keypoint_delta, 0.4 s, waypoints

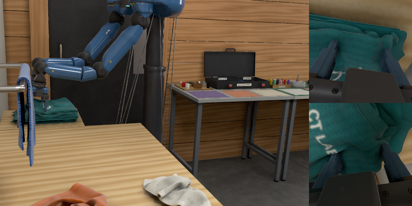R -690 504 2044, -11 99 -4, -92 -12 -36, 72. L -619 504 1865, -11 99 -5, -93 -12 -36, 76. Base. Camera 1384, 1 23 97, 100 -4 0

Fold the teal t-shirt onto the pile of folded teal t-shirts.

R500500500504501502496499498 L500500500
